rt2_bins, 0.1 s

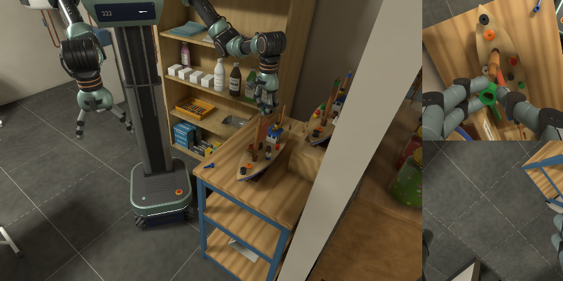R 614 -87 350, 0 0 -100, 0 100 0, 126, tips 0 -75 146, 12 74 147, -12 74 147. L 556 450 318, 4 1 -100, -95 -30 -4, 7, tips 0 11 145, 12 -12 146, -12 -15 146. Base. Camera 1268 88 785, -77 18 -62, 23 97 0

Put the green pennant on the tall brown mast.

0 128 128 128 128 128 128 0 128 128 128 128 128 128 128 128 128 128 126 127 127 130 130 255 128 128 128 128 128 128 128 128 128 128 128 128
